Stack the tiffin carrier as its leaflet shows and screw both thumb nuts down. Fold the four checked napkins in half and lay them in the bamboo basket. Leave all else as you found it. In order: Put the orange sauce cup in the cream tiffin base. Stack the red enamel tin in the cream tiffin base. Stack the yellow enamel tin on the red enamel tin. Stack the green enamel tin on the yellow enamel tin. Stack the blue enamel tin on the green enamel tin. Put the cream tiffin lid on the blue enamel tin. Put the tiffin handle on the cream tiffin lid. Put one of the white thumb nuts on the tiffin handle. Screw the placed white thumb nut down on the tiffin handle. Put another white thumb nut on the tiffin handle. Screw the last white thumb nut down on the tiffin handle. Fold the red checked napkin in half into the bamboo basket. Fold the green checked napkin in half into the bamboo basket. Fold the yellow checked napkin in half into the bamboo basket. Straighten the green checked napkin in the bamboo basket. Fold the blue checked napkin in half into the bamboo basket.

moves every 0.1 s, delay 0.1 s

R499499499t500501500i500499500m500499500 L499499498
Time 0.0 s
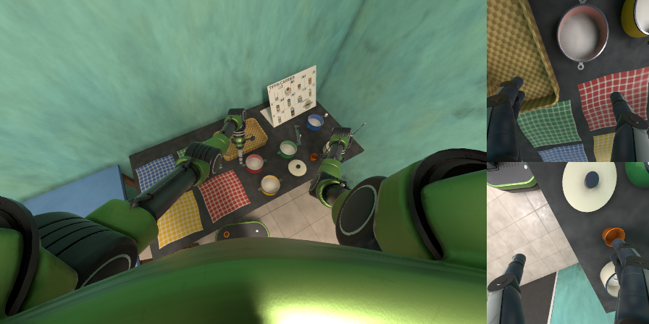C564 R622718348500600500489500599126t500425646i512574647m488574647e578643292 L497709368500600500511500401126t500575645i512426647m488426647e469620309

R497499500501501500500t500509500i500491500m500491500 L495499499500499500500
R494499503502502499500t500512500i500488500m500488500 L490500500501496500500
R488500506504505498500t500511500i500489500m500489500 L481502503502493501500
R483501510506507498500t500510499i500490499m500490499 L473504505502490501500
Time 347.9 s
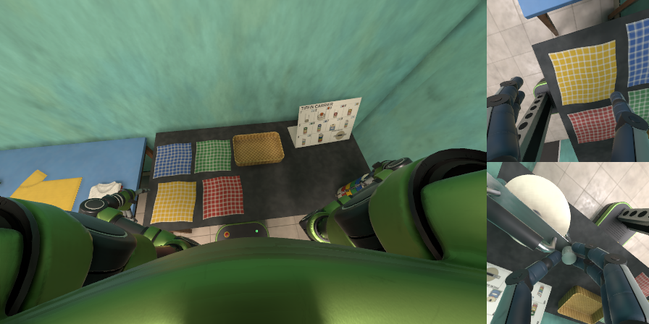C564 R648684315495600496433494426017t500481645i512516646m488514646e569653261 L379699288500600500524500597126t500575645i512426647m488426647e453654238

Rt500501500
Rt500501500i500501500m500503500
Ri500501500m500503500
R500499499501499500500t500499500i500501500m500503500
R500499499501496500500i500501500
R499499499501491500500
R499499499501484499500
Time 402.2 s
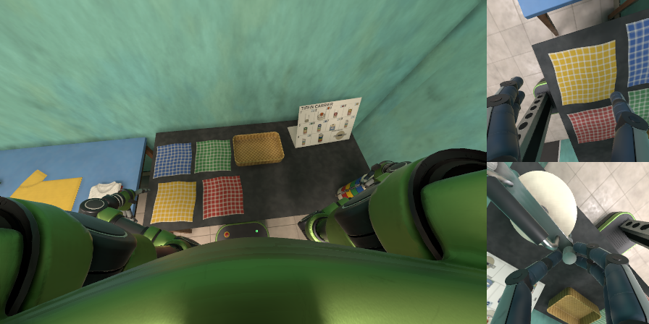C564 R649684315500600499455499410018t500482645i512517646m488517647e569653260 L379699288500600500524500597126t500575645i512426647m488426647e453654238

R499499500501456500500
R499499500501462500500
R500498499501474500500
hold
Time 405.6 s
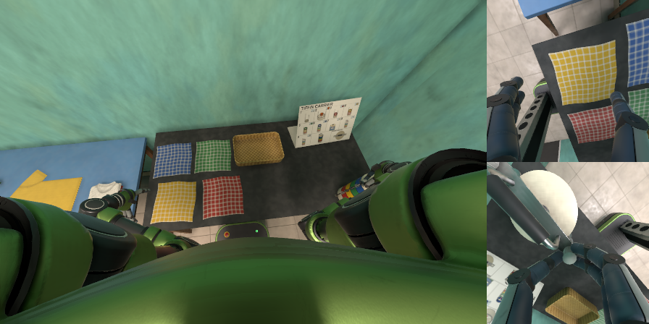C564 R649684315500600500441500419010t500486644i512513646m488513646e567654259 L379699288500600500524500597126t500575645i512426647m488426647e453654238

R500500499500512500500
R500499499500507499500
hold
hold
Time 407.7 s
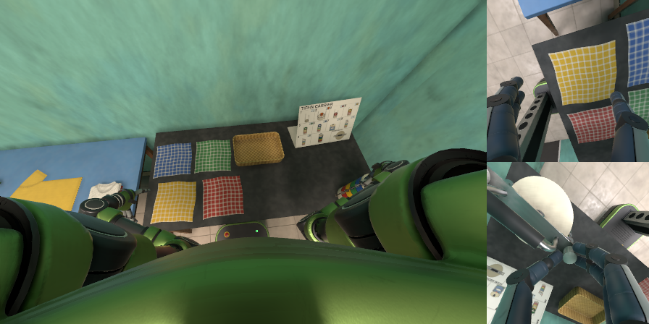C564 R649684315500600500441500419015t500484645i512516646m488516646e568654259 L379699288500600500524500597126t500575645i512426647m488426647e453654238

R499499499501453500500
R499499500501453500500
R499499500501459500500t500500499
R499499499501468500500
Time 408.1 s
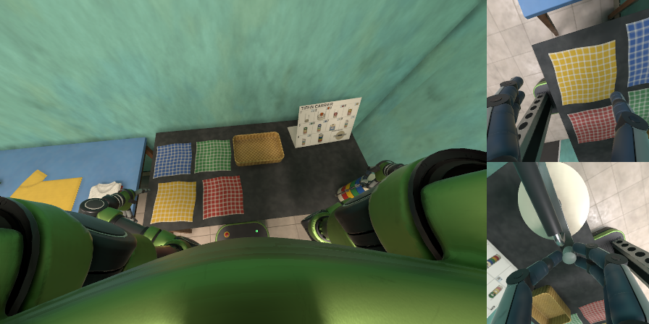C564 R648684315500600500487500401015t500484645i512516646m488516646e572653261 L379699288500600500524500597126t500575645i512426647m488426647e453654238

R499499499500480501500m500500501
hold
hold
hold
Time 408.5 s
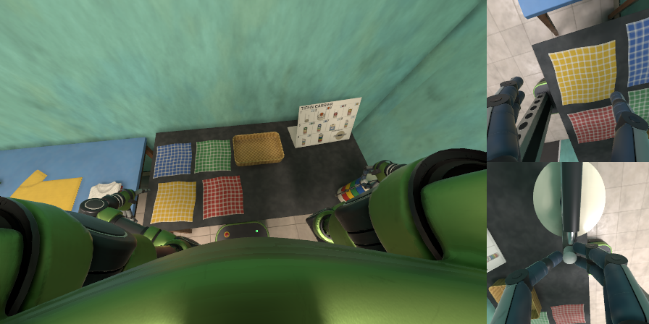C564 R648684315500600500510500400015t500484644i512516646m488516646e575652262 L379699288500600500524500597126t500575645i512426647m488426647e453654238

hold
Rt500501501i500495500m500495500
hold
Rt500502501i500495500m500495500
Rt500499500i500499499m500499499
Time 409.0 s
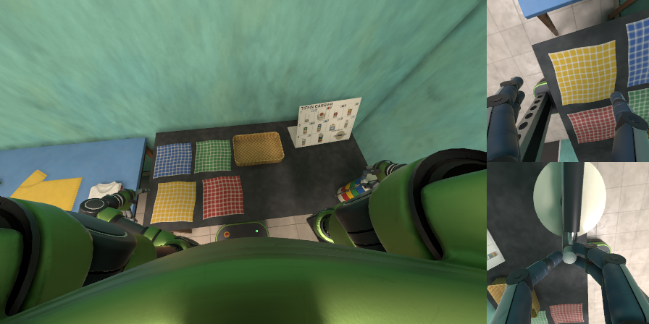C564 R648684315500600500510500401013t500484645i512513647m488514647e575652262 L379699288500600500524500597126t500575645i512426647m488426647e453654238

Rt500504498i500495498m500496498
Rt500509496i500492497m500492497
Rt500512495i500490496m500491496
Rt500510496
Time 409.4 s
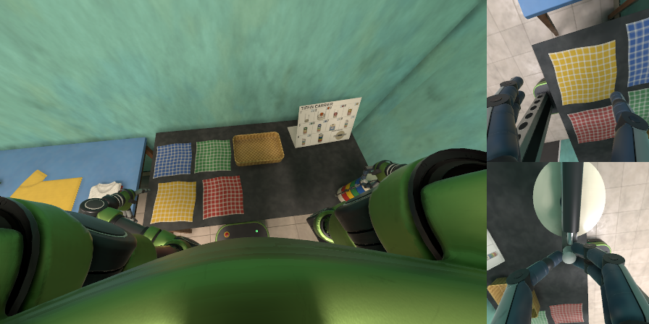C564 R648684315500600500510500401010t500485644i512512647m488512646e575652262 L379699288500600500524500597126t500575645i512426647m488426647e453654238

Rt500510496i500490496m500491497
hold
R500498499501501500500
R500499499501505500500
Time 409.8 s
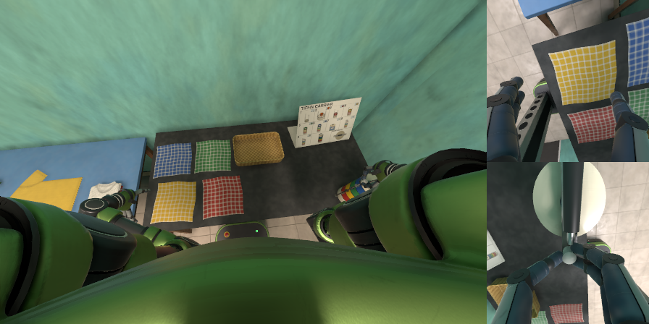C564 R648684315500600500510500400009t500486644i512512646m488512646e575652262 L378699288500600500524500597126t500575645i512426647m488426647e453654238

R500499499500510499500
R500499499500516499500
R500499499500521500500
R500499499501524500500
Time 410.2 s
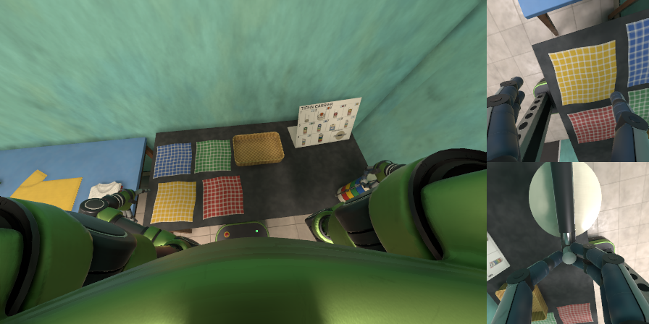C564 R648684315500600500495500400009t500486644i512512646m488512646e573653261 L379699288500600500524500597126t500575645i512426647m488426647e453654238

R500499499501525500500
R501499499500525500500
R501499499500525500500
R501499499500526499500
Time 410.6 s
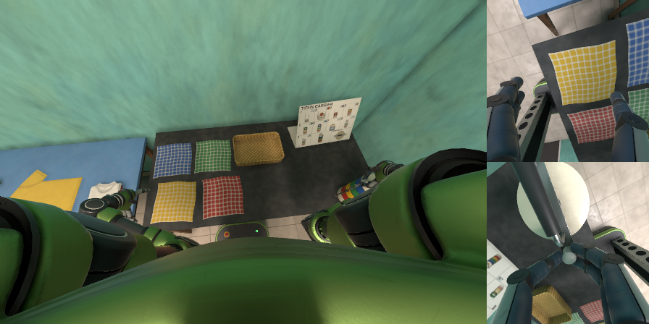C564 R649684315499600500467499406009t500486644i512512646m488512646e570653260 L379699288500600500524500597126t500575645i512426647m488426647e453654238

R500499499500526499500
R501499499500526499500
R501499499501524500500
R501499499501520500500
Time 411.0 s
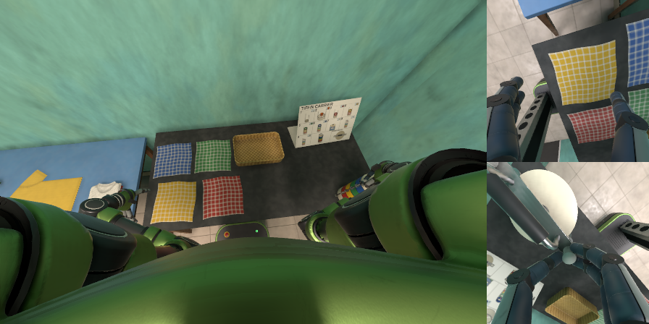C564 R649684315500600500441500419009t500486644i512512646m488512646e567654259 L379699288500600500524500597126t500575645i512426647m488426647e453654238

R500499499500515500500
R500499499500510499500
hold
R500499498
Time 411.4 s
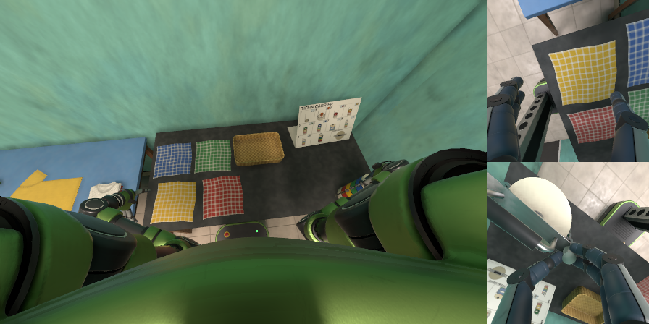C564 R649684315500600500431500428009t500486644i512511646m488512646e566654259 L379699288500600500524500597126t500575645i512426647m488426647e453654238

R500499499500499500500
hold
hold
hold
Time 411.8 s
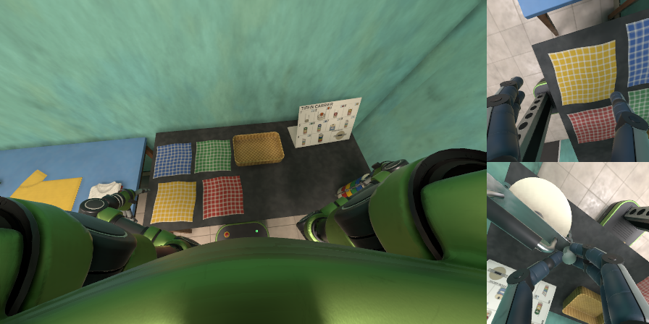C564 R649684315500600500431500427009t500486644i512511646m488512646e566654259 L379699288500600500524500597126t500575645i512426647m488426647e453654238

hold
hold
R500499498i500493497
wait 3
Rt500508497i500494498m500494497
Rt500503499i500498499m500498499
Rt500499500i500501500m500501500
Rt500498500i500502500m500502500
Rt500497500i500503500m500503500
Rt500497500i500504500m500503500
hold
Rt500501500
